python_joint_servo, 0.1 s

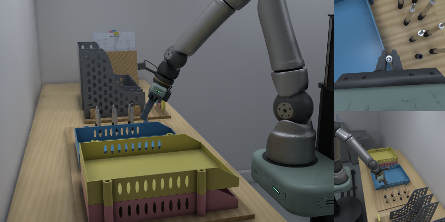R joints 53 11 17 126 27 19 -48, 447 -261 89, 47 -11 -88, -23 -97 0, 12. Torso joints 362. Camera 683 1134 468, -21 -94 -25, -97 22 -1
arm.servo_j([0.931, 0.193, 0.291, 2.195, 0.465, 0.329, -0.837])
arm.gripper.move(0.012)
torso.move(0.362)

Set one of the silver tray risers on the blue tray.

arm.servo_j([0.931, 0.195, 0.292, 2.196, 0.466, 0.326, -0.839])
arm.gripper.move(0.034)
